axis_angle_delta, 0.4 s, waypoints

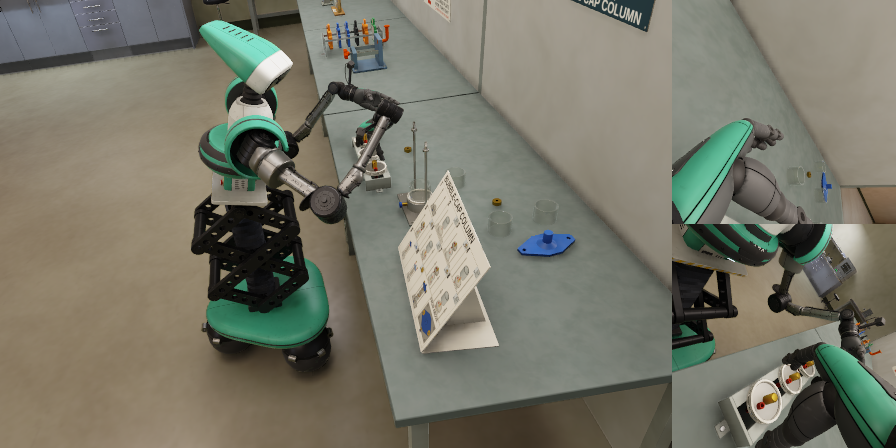R 446 -163 960, 10 19 -98, -45 88 13, 96, tips 15 -10 124, 24 103 125, 7 104 125, -10 40 66, -21 39 60. L 566 115 999, 25 -97 4, -89 -21 41, 96, tips 15 12 123, 21 -106 124, 4 -106 125, -13 -107 122, -28 -104 102. Base. Camera 150 -1623 1740, 8 81 -58, 98 -18 -11

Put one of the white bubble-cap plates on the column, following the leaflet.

right position: -1.9 5.1 0.3; rotation: -0.11 0.16 0.98 18.0; thumb: 0.0 0.0 0.1; index: 0.0 0.0 0.0; middle: 0.0 0.0 0.0; ring: 0.0 0.0 -0.1; little: 0.1 0.0 -0.1
left position: 0.0 0.0 0.0
base: 0.0 0.0 0.0
